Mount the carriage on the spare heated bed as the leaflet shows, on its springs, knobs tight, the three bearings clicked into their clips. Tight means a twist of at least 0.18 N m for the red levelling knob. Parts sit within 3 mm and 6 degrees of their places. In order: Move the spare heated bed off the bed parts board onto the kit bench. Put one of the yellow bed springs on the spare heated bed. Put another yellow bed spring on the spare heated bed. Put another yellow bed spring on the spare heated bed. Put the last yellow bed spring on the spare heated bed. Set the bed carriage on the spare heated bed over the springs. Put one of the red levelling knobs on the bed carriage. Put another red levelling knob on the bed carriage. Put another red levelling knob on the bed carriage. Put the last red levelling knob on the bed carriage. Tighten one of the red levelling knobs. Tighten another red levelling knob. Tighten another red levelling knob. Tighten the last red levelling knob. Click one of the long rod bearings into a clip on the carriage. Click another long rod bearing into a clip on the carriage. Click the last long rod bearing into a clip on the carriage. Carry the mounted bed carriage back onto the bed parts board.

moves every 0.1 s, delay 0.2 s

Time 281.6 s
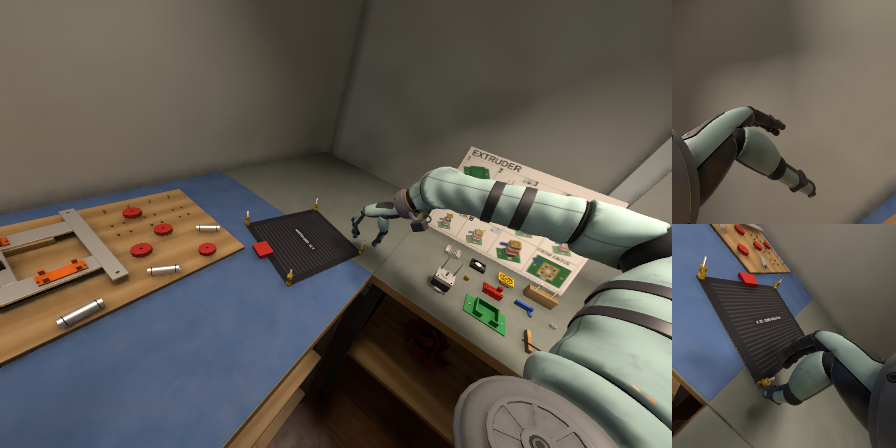C535 R541577357501600500414501551036t512515605i520564606m505564605e612521295 L360505230445571544554570454079t512507604i518415606m503415605e414520134 E458520

R438499489500478501500
R438499488500478501500
R439498487500478501500e455520539
R439498487500478501500
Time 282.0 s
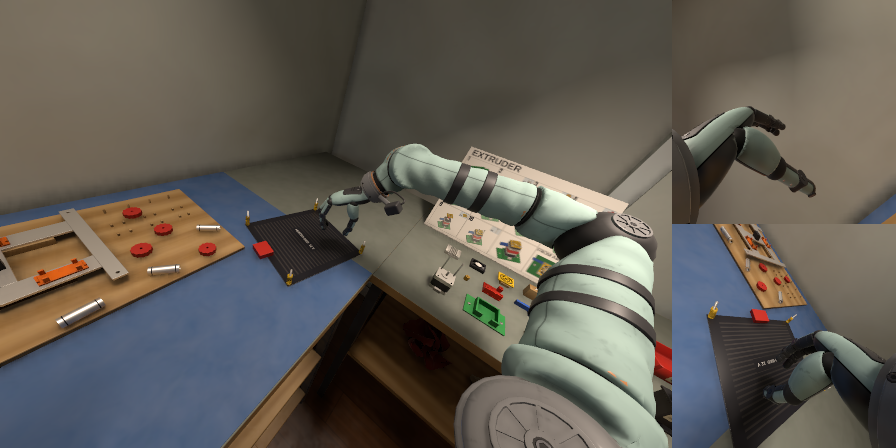C535 R517574353501600499403501526036t512515605i520564606m505564605e602528310 L360505230445571544554570454079t512507604i518415606m503415605e414520134 E458520

R438498488500479501500
R438499488500479501500
R438499488501478501500
R439499488501478501500
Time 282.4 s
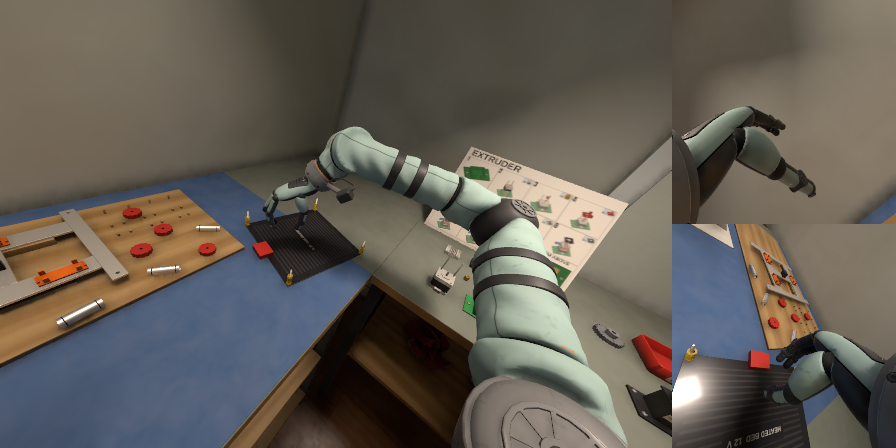C535 R490573348501600499400501493036t512515605i520564606m505564605e580537326 L360505230445571544554570454079t512507604i518415606m503415605e414520133 E458520

R439499488501479501500
R441499488500480501500
R444498489500481501500
R457501491501485501500
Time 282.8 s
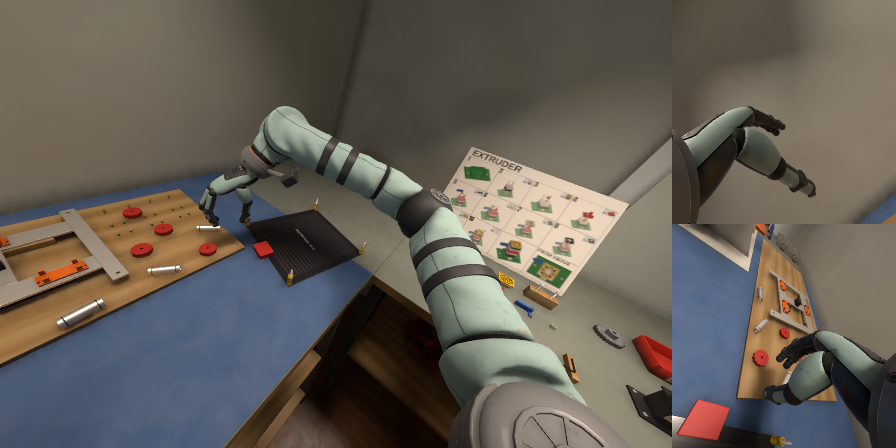C535 R462574343501600499408501460036t512515605i520564606m505564605e550543331 L360505230445571544554570454079t512507604i518415606m503415605e414520133 E458520

R476505494501492501500
R491506498501497501500
R499502500501499501500
hold
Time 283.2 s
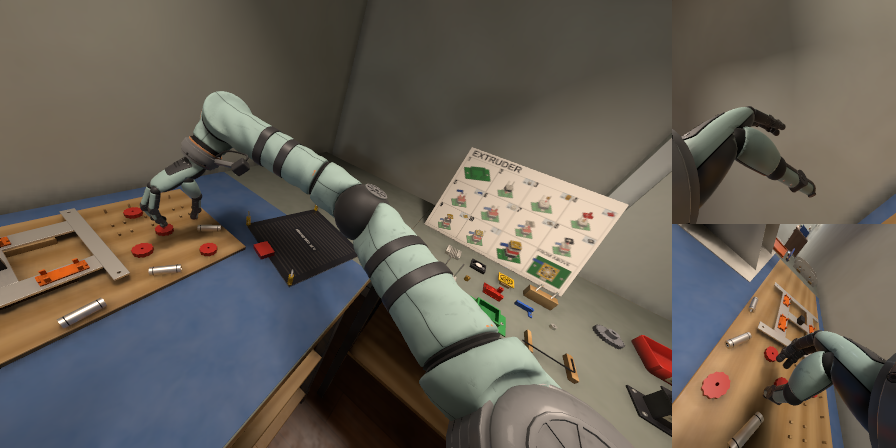C535 R444575339501600499420500440036t512515605i520564606m505564605e526544326 L360505230445571544555570454079t512507604i518415606m503415605e415520133 E458520

hold
hold
hold
R502499500
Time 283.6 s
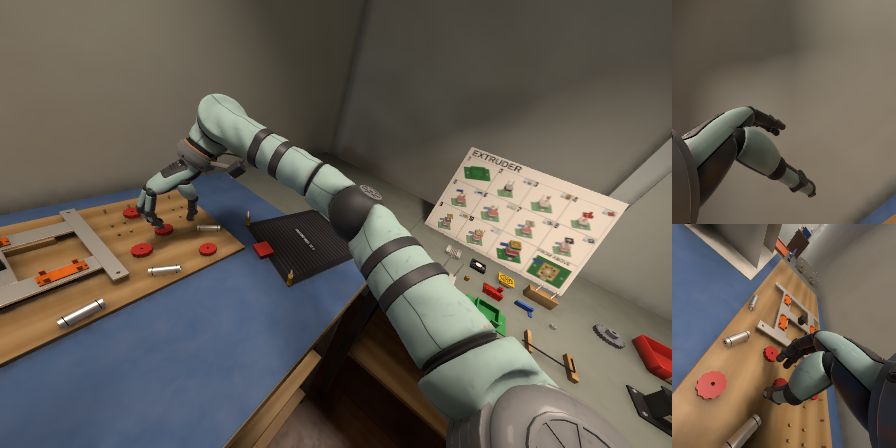C535 R442576339501600499420500439036t512515605i520564606m505564605e524545325 L360505230445571544554570454079t512507604i518415606m503415605e414520133 E458520

R503499501
hold
hold
hold
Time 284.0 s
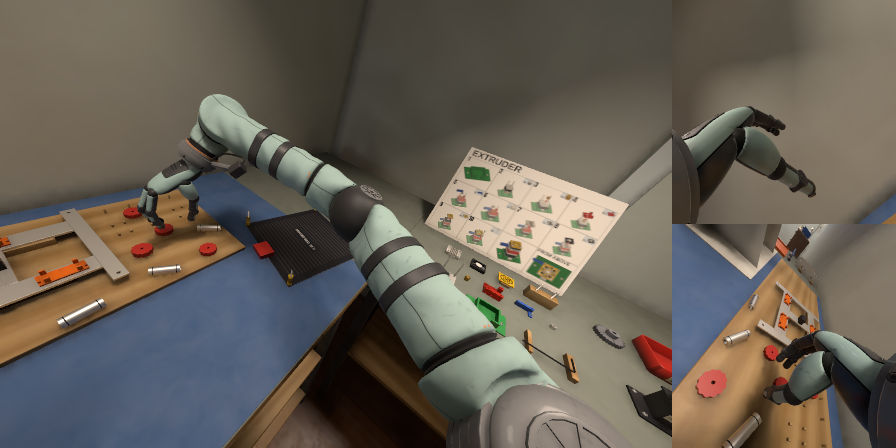C535 R443576339501600500420500440036t512515605i520564606m505564605e524545325 L360505230445571544554570454079t512507604i518415606m503415605e414520133 E458520

B500500504
B502500517
B503501534
B504501549
B505501559
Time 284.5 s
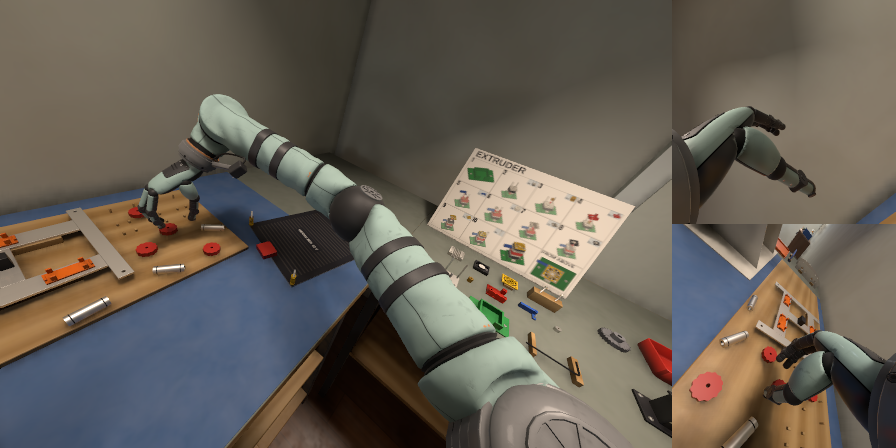C535 R443576339500600500420500440036t512515605i520564606m505564605e524545325 L360504230445571544554571454079t512507604i518415606m503415605e414520133 E458520

B506502563
B506502560
B505501552
B503501540
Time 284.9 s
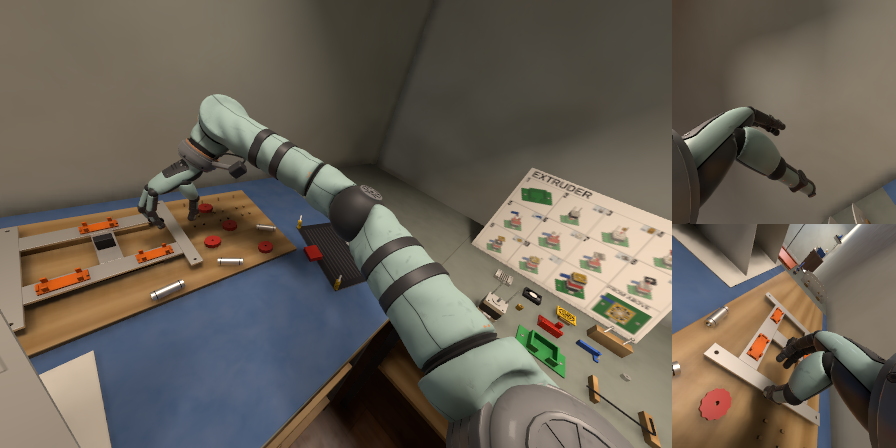C535 R443576339501600500420500440036t512515605i520564606m505564605e524545325 L360505230445571544554570454079t512507604i518415606m503415605e414520133 E458520

B502501522
hold
hold
hold
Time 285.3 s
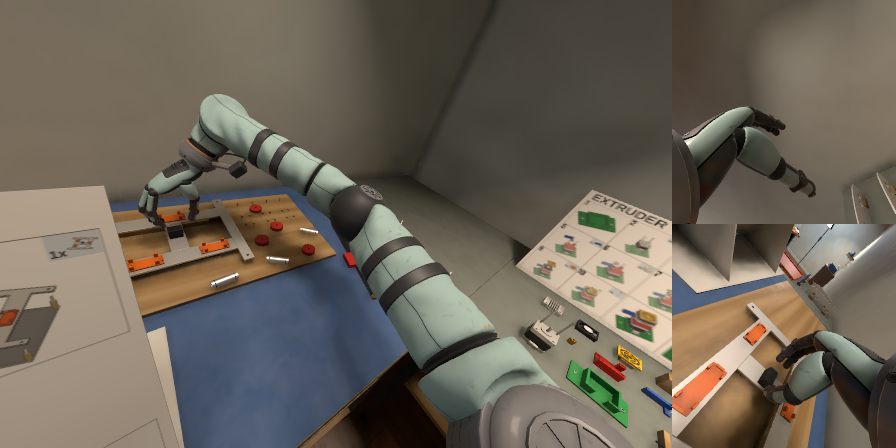C535 R443576340501600500420500440036t512515605i520564606m505564605e525545326 L360505230445571545554570455079t512507604i518415606m503415605e415520133 E458520

hold
hold
hold
hold
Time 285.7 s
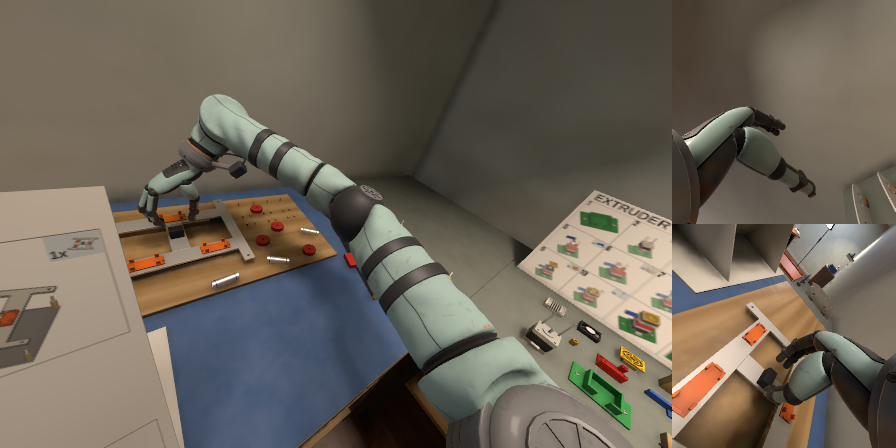C535 R443576339501600500420500440036t512515605i520564606m505564605e524545325 L360505230445571544554570454079t512507604i518415606m503415605e414520133 E458520

hold
R500502499i500499500m500499500
R499507498
R499511498
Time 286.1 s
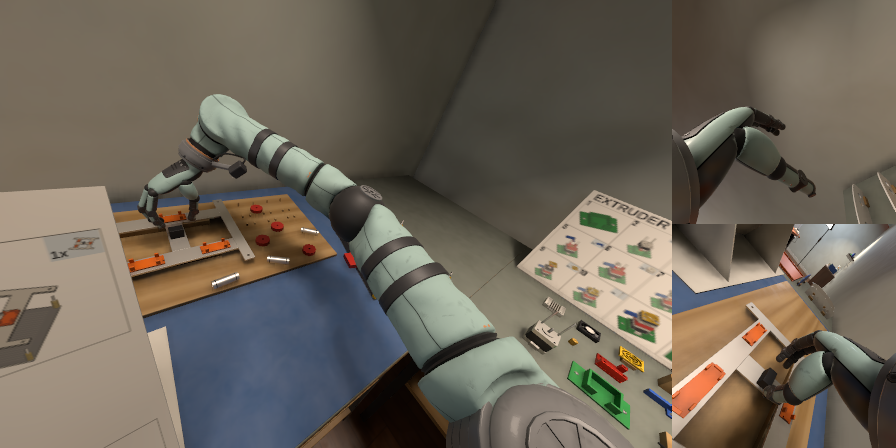C535 R443576339501600500420500440036t512515605i520564606m505564605e524545325 L360505230445571544554570454079t512507604i518415606m503415605e414520133 E458520

R500514499500499500500
R501513499
R502509499
R502504499
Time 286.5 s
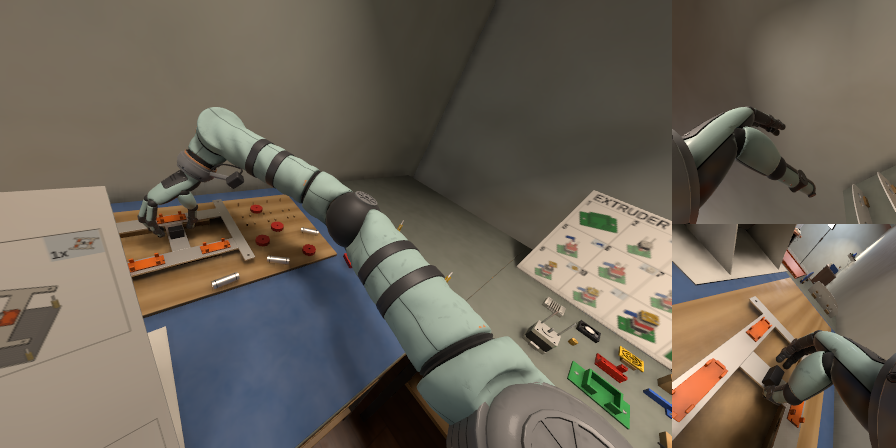C535 R442582339501600499421500439036t512515605i520563606m505563605e523548325 L360505230445571544554570454079t512507604i518415606m503415605e414520133 E458520

hold
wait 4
R501498499
hold
hold
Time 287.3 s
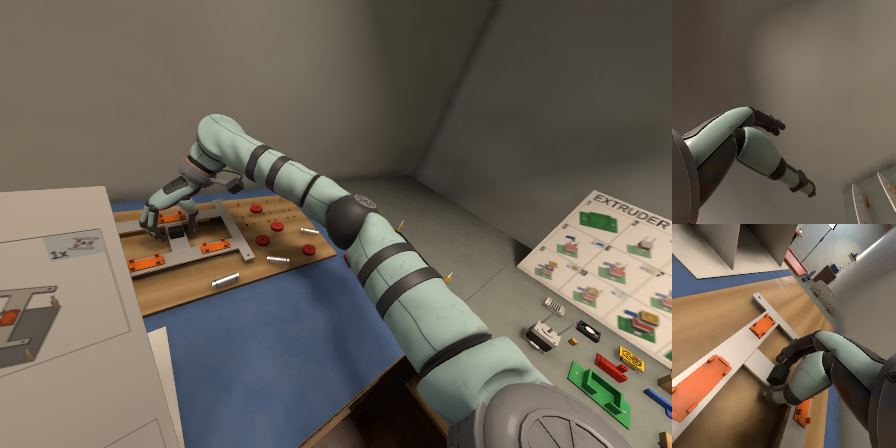C535 R442584339501600500421500439036t512515605i520563606m505563605e524549325 L360505230445571544554570454079t512507604i518415606m503415605e414520133 E458520

hold
Rt500506500i500493499m500495500
hold
Ri500494500m500495500
Rt500505500i500495500m500495500
Rt500505500i500496500m500495500
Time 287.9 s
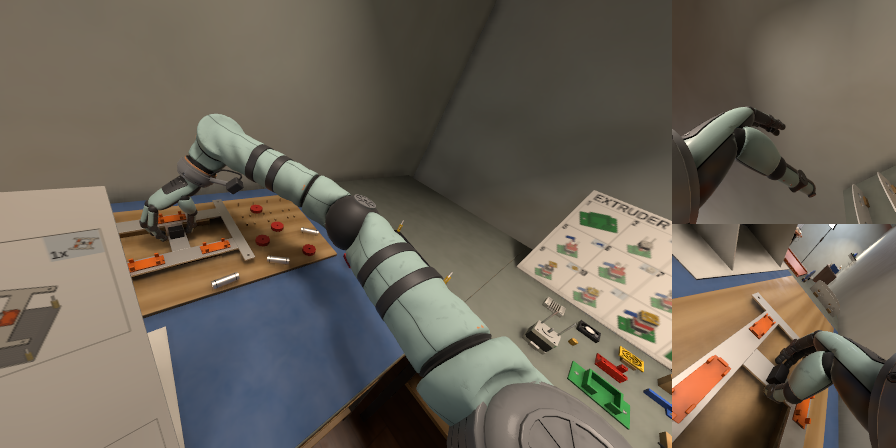C535 R441584339501600500421500439028t512519605i520558605m505560605e524549325 L360505230445571544554570454079t512507604i518415606m503415605e414520133 E458520

Rt501500500i500494500m500495500
Rt500501500i500499500m500499500
Rt501506498i499497499m500499499
R502499499t501513497i499496498m500497498
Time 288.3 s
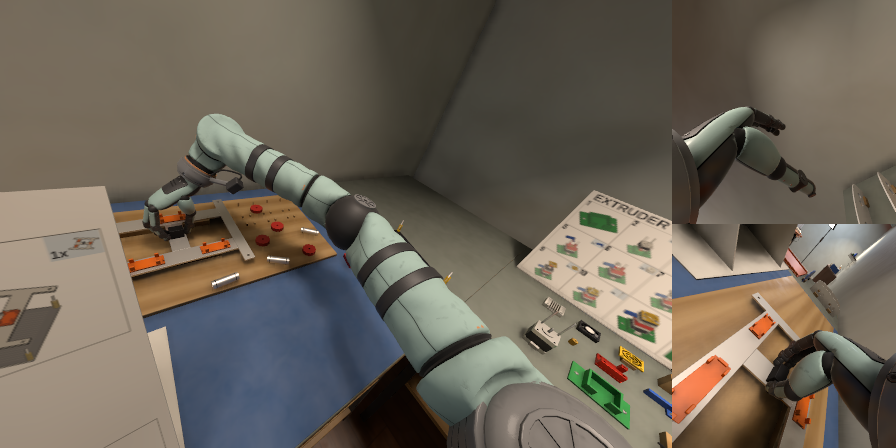C535 R441584339501600500421500439022t513520605i521554606m505555606e524549325 L360505230445571544554570454079t512507604i518415606m503415605e414520133 E458520

Rt501515496i499494498m500495498
hold
hold
R501494499i499496499m500493498
R501488499t501510498i499497499m500494498
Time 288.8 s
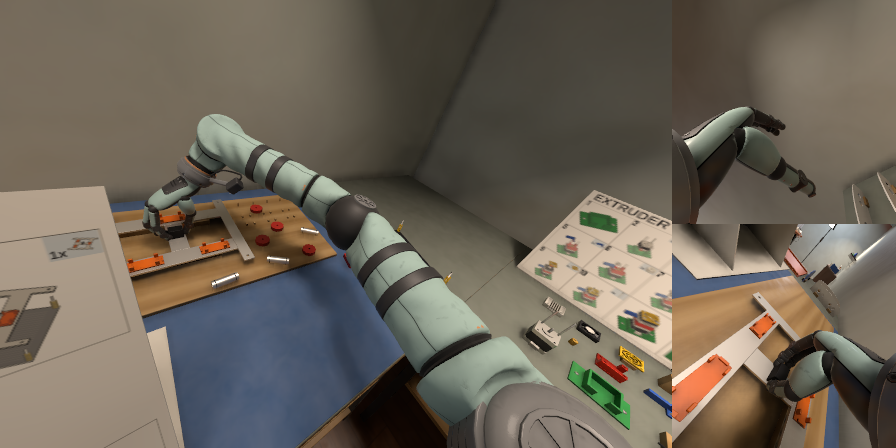C535 R441584339501600500421500439018t512524604i520552605m505556605e524549325 L360505230445571544554570454079t512507604i518415606m503415605e414520133 E458520

R501484499500504500500t501508498
R502486499500509500500t501509498i499496499
R502489499500514501500t501510497m499493497
R502494500500517501500t501511497i499495498
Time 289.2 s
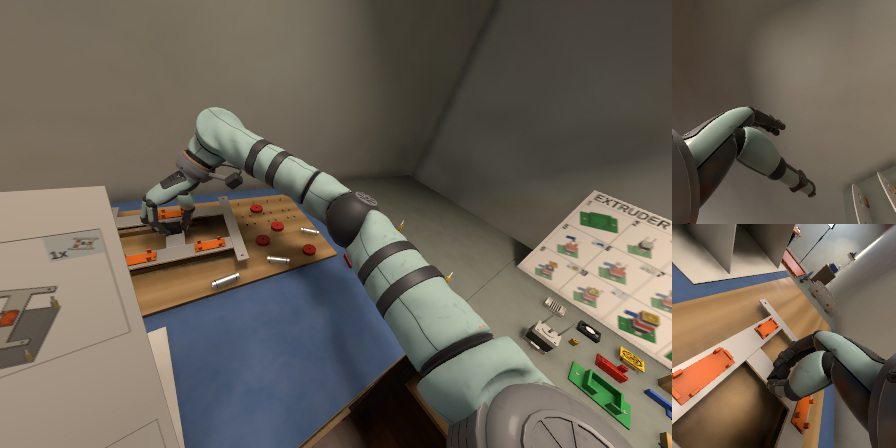C535 R441581339501600499419500441017t513524604i520552605m506556605e524547325 L360505230445571544554570454079t512507604i518415606m503415605e415520133 E458520

R502497500500517500500m500492497
R501498500500518500500t500511497i499495499
R501497499500518500500i499496499e510493503
R501497499500518500500
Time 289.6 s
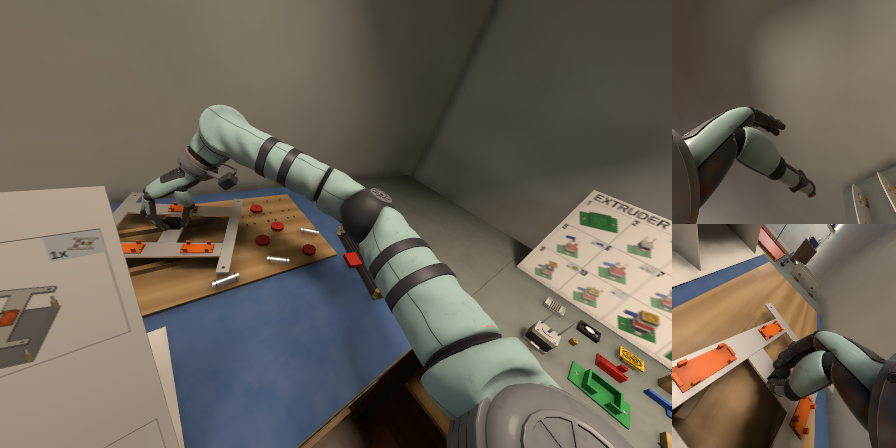C535 R441578339501600499408500461016t513524604i520551604m505555605e530546327 L360505230445571544554570454079t512507604i518415606m503415605e414520133 E458520

R501497500500518500500
R501497500500518500500
R501497499500518501500
R501498499500518501500
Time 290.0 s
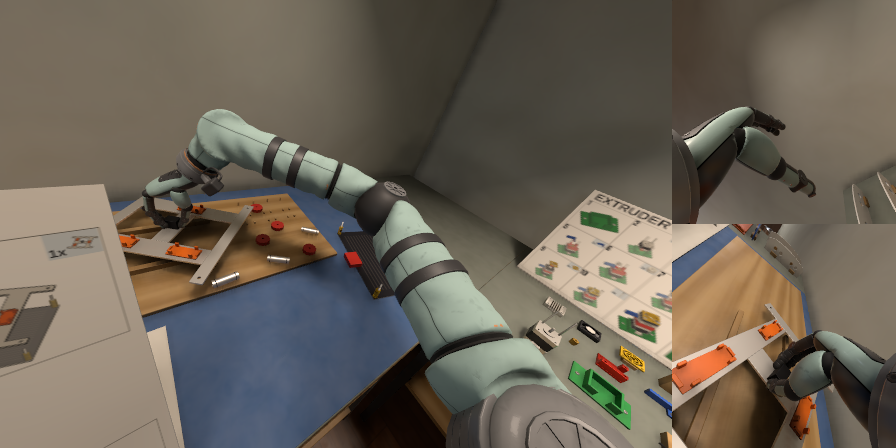C535 R441578339501600499401501488016t513524604i520550605m505555605e535542328 L360504229445571544554570454079t512507604i518415606m503415605e415520133 E458520

R501498499500518500500
R501497499501518500500
R501497500501518500500
R501497500500518500500
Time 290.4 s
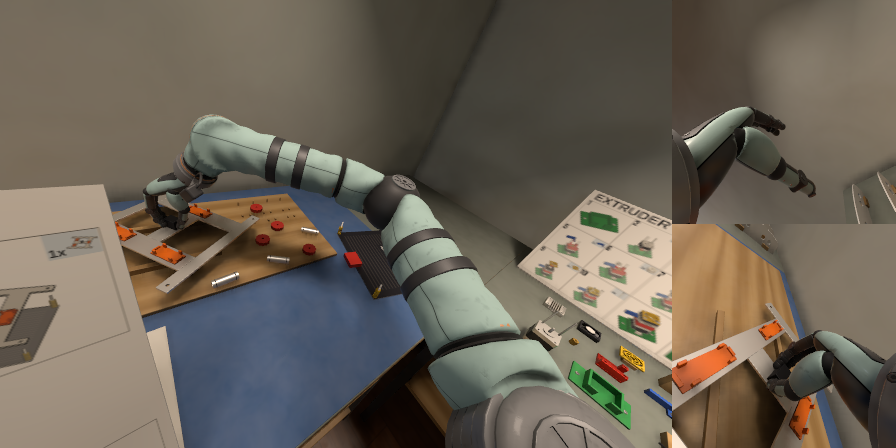C535 R441578338500600499401500516016t513524604i520550605m506555605e537538329 L360504229445571544554570454079t512507604i518415606m503415605e414520133 E458520

R501497499500518500500e494489496
R501498499500518500500
R501497499500518500500
R501498499500518500500
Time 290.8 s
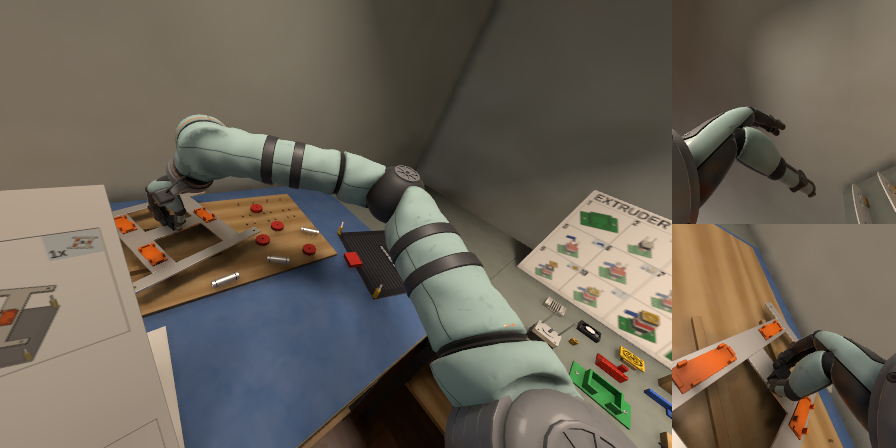C535 R441579339500600500410500543016t513524604i520550605m506555605e537534328 L360505230445571544554570454079t512507604i518415606m503415605e415520133 E458520

R501497499500518500500
R501497499501518500500
R501497499501517500500
R501497499500517500500
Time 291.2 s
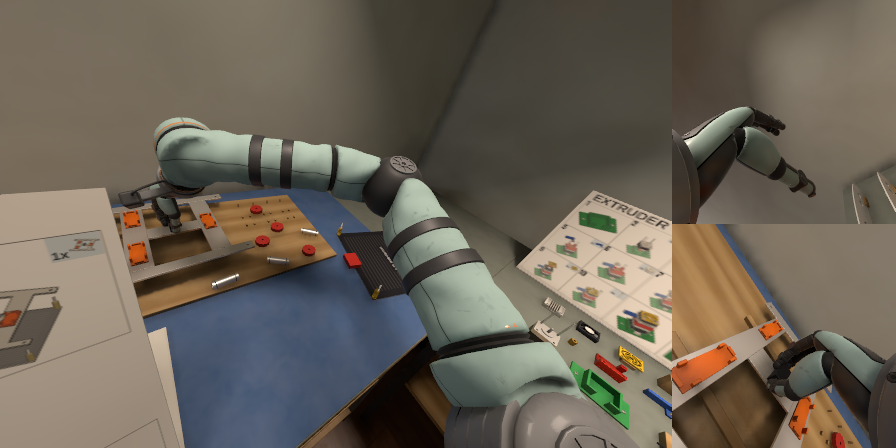C535 R440579339500600499425501566016t513524604i520550605m506555605e533530326 L360505230445571544554570454079t512507604i518415606m503415605e414520133 E458520

R501501500500514500500
R501507499500508500500t499511497
R501510500500504500500
R502510500
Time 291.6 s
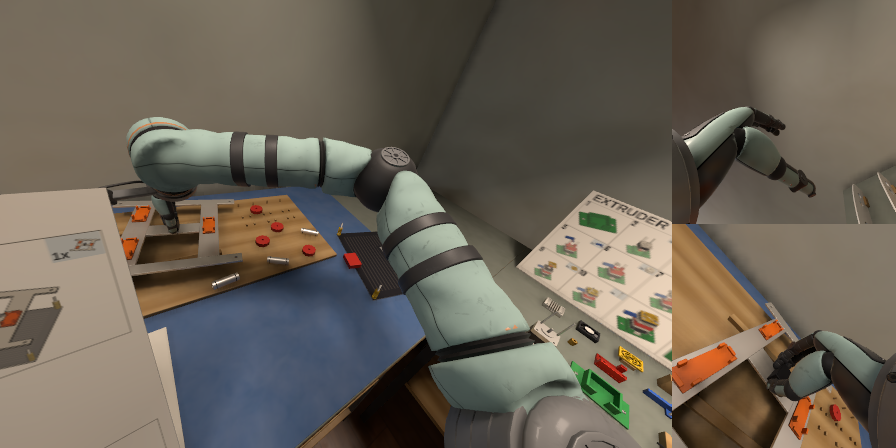C535 R440579339500600500443500582016t513524604i520550605m506555605e529528324 L360505230445571544554570454079t512507604i518415606m503415605e415520133 E458520

R502506499
hold
hold
hold
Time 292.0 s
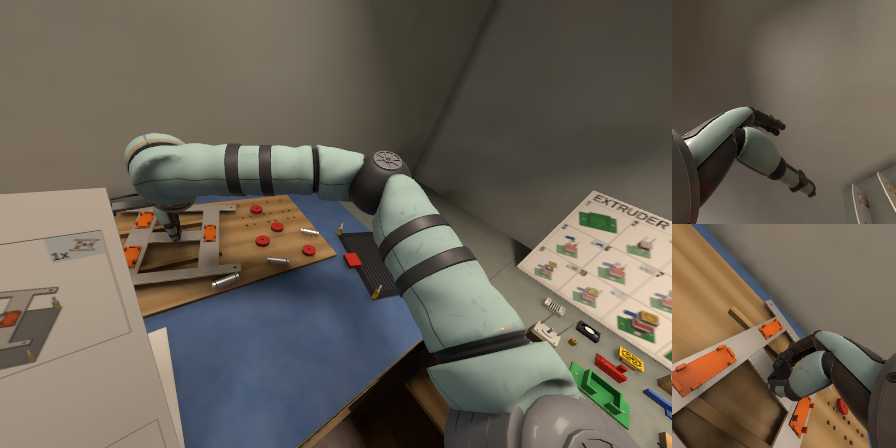C535 R440584339500600500446500584016t512524604i520550604m506555605e528530324 L360505230445571544554570454079t512507604i518415606m503415605e414520133 E458520

hold
R501500500t500506499i500499500m500496499
Rt500501500i500501500m500500501
Rt500499500m500501500
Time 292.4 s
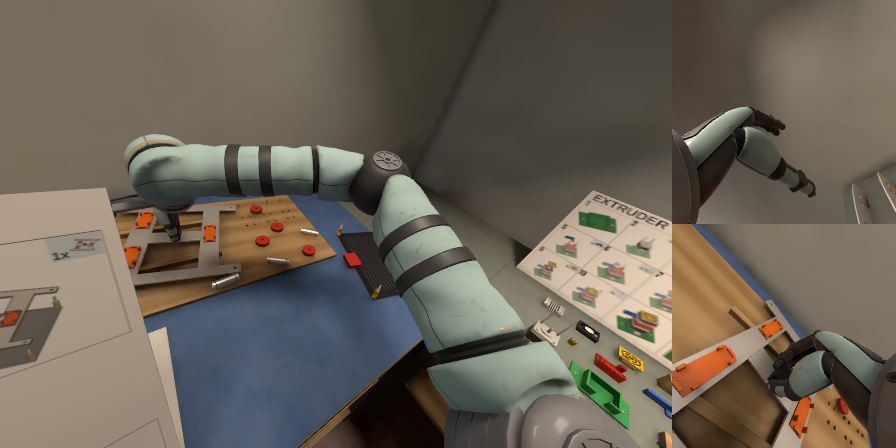C535 R440584339500600500446500584016t512524604i520550604m506555605e528530324 L360505230445571544554570454079t512507604i518415606m503415605e414520133 E458520

Rt500499500i500502500m500502500
Rt500498500i500503500m500502499
Rt500497500i500504500m500503500
Rt500492500i500511501m500507500
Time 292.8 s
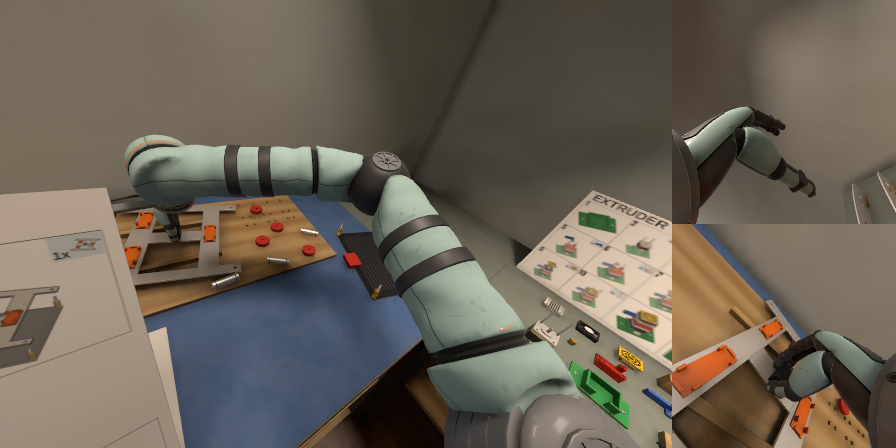C535 R440584339500600500446500584019t512522605i520551604m506557605e528530324 L360505230445571544554570454079t512507604i518415606m503415605e414520133 E458520

Rt501494500i500513501m500505500
Ri500512501
Ri500505500
Ri500499500
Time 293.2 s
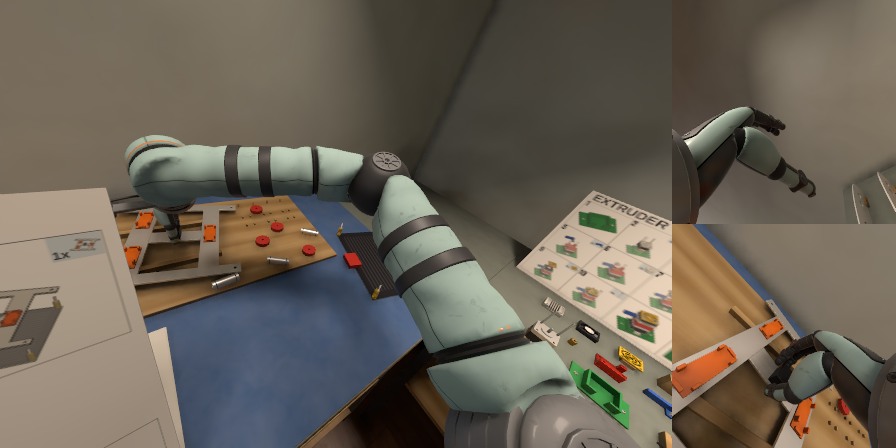C535 R440584339500600500446500584032t512517605i520560605m506562605e528530324 L360505230445571544554570454079t512507604i518415606m503415605e414520133 E458520

hold
hold
hold
hold
hold
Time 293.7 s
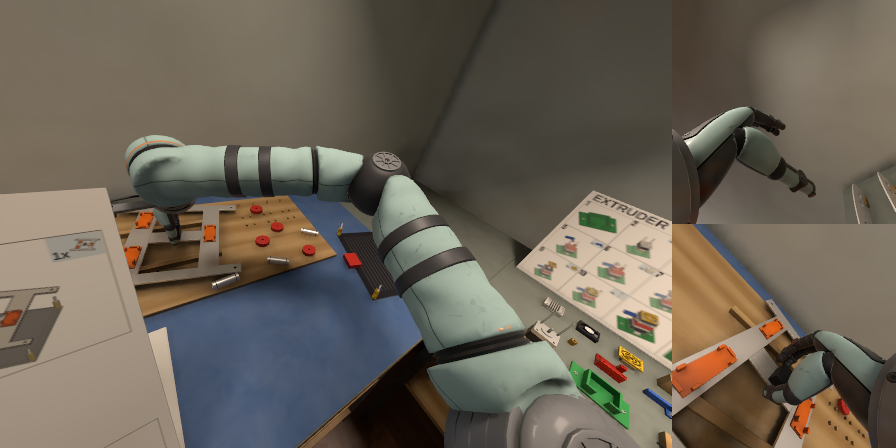C535 R440584339500600500446500584036t513515605i520563605m506563605e528530324 L360505230445571544554570454079t512507604i518415606m503415605e414520133 E458520

R502496499500499500500
R502492499500497500500
R501491500500490500500
R501494500500480500500
R502497500500473500500e513509507
R502498500499469500500
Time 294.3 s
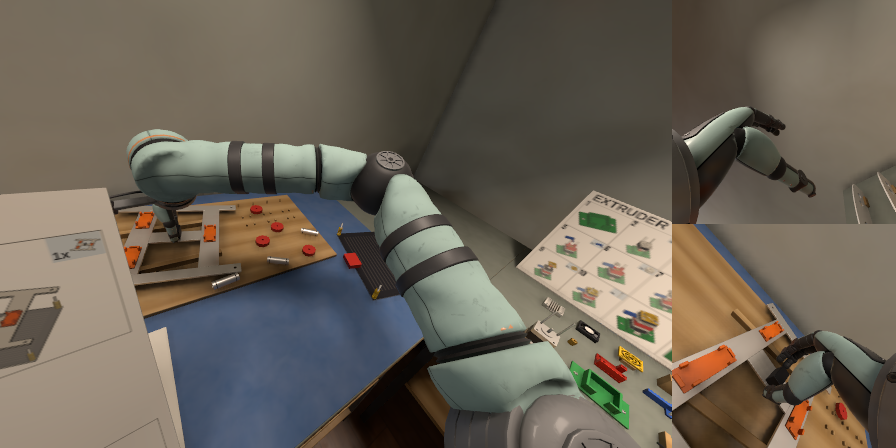C535 R440582339501600500440500580036t513515605i520563605m506563605e529530325 L360505230445571544554570454079t512507604i518415606m503415605e414520133 E458520

R501497500499467501500
R501497500499467501500
R502498500500467501500
R502497500500467501500
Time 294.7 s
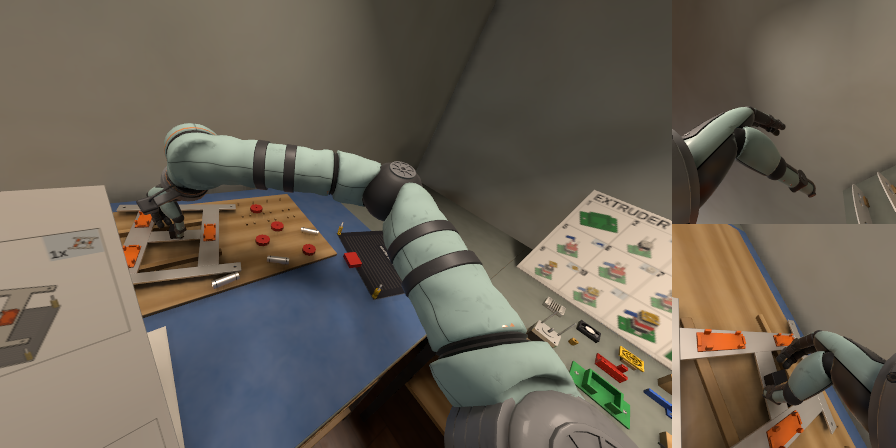C535 R440581339501600500411501545036t513515605i520563605m506563605e536534328 L360505230445571544554570454079t512507604i518415606m503415605e414520133 E458520

R501498500499467500500
R501498500499467500500
R501498500500468500500
R501498500500469501500
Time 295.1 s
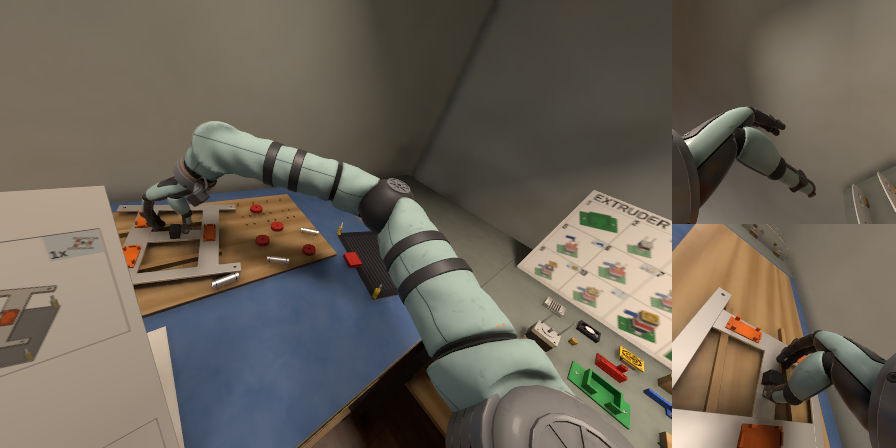C535 R440581339501600499400501497036t513515605i520563605m506563605e535542329 L360505230445571544554570454079t512507604i518415606m503415605e414520133 E458520

R502498499500474501500
R502498499500483500500
R501498499501491500500
hold
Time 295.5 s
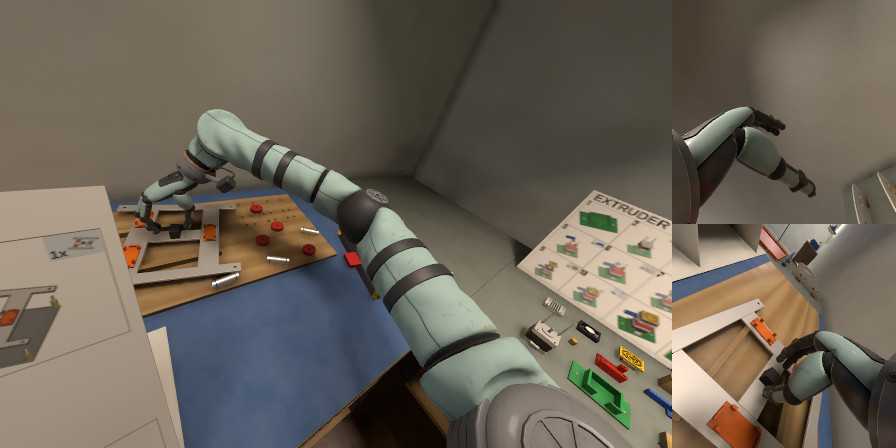C535 R440580339500600499412500453036t513515605i520563605m506563605e527547326 L360505230445571544554570454079t512507604i518415606m503415605e414520133 E458520

hold
R502499500500500500500
hold
hold
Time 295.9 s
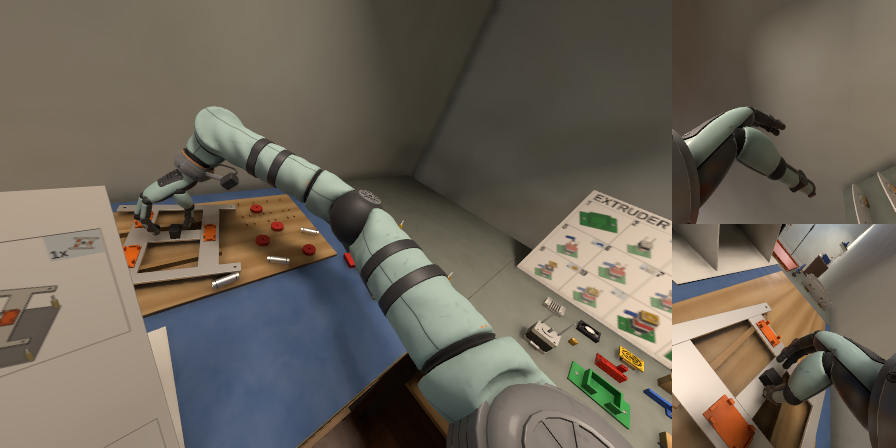C535 R440580339500600500416500446036t513515605i520563605m506563605e525547326 L360505230445571544554570454079t512507604i518415606m503415605e414520133 E458520

hold
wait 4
R502500499500502500500t500501500
R503502499500504500500t500506499i500498499m500498499
R503503500500506500500t500503500i500498500m500498500
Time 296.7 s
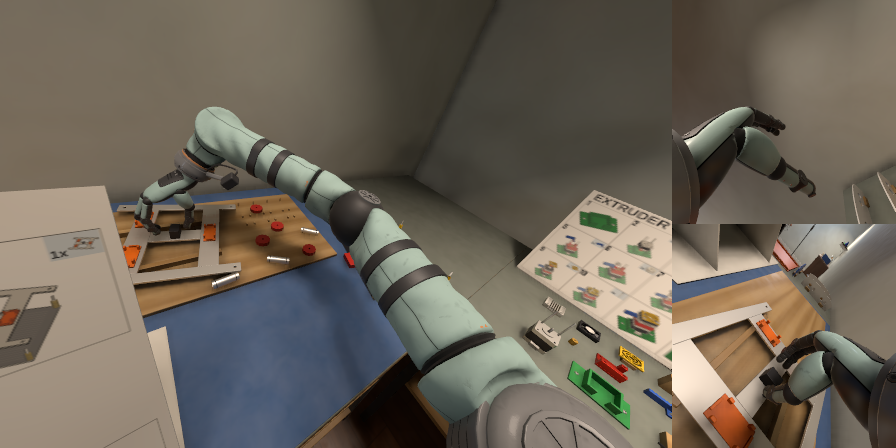C535 R440581339500600500416500446036t513515605i520563605m506563605e525547326 L360505230445571544554570454079t512507604i518415606m503415605e414520133 E458520

R503504500500507500500t500503500m500499500
R504504500500507500500t500506499i500497500m500497500
R503503500500505500500t499500500i501500500m500500501
R502501500500503500500t500504500i500498500m500498500
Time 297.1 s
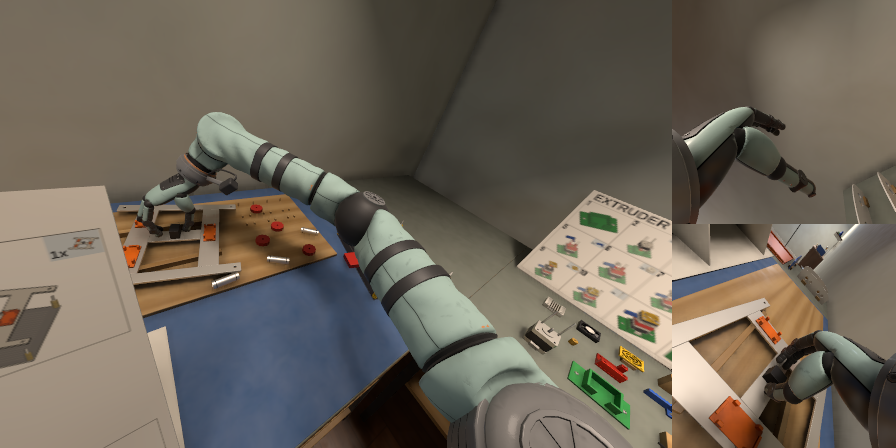C535 R441582339501600500412500453031t513519604i520562605m506561605e528548327 L360505230445571544554570454079t512507604i518415606m503415605e414520133 E458520

Rt500497500i500500501m500500501
Rt500498500i500499500
hold
Rt500502501i500496500m500497500
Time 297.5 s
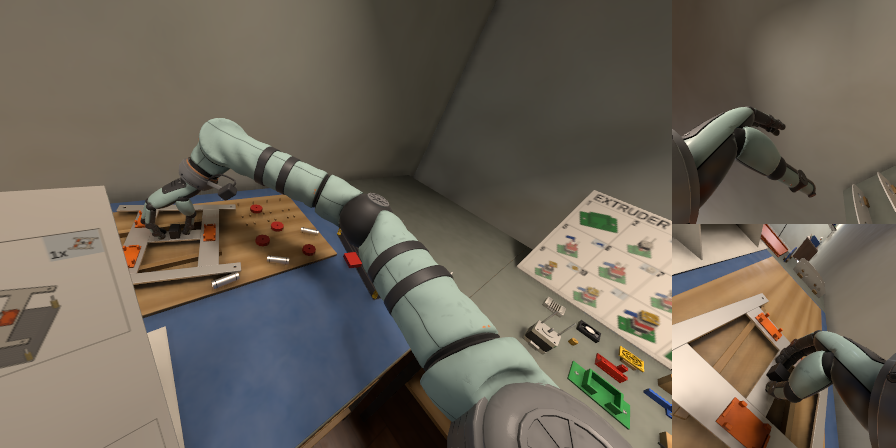C535 R441584339501600500409500458026t513521604i520560605m506560605e529548327 L360505230445571544554570454079t512507604i518415606m503415605e414520133 E458520

Rt500504500i500495500m500494499
Ri500495500
Rt500505500i500494500m500494500
Rt500504500i500495500m500495500
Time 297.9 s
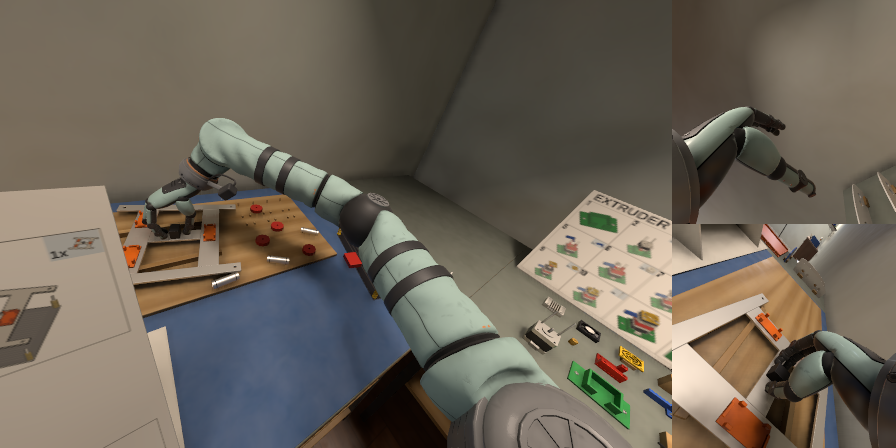C535 R441584339501600500409500458022t513522605i520556605m506556605e529548327 L360505230445571544554570454079t512507604i518415606m503415605e414520133 E458520

Rt500504500i500495500m500495500
Rt500504500i500499500m500495500
Rt500502499i500498499m500499499
Rt501507498i499496498m500497498
Rt501512496i499493498m499495497
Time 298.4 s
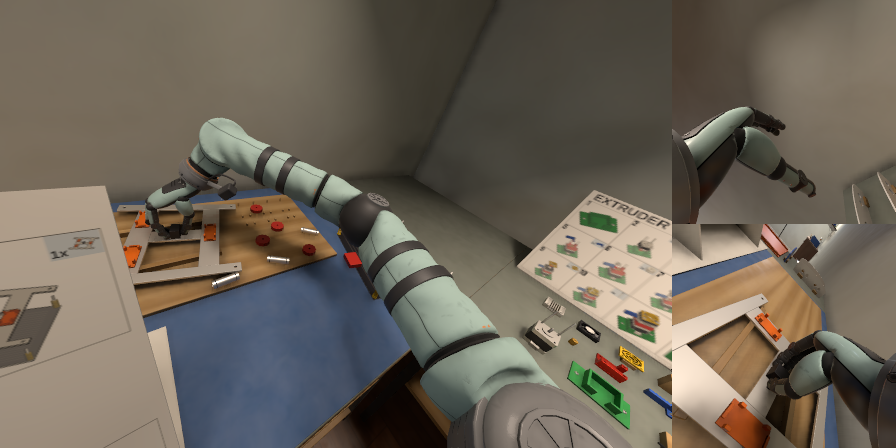C535 R441584339501600500409500458014t513525605i520552606m506551606e529548327 L360505230445571544554570454079t512507604i518415606m503415605e414520133 E458520

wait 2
R502496500m500494498
R502489500e497493498
R502479499e497488498
R506470499500502500500e501485499
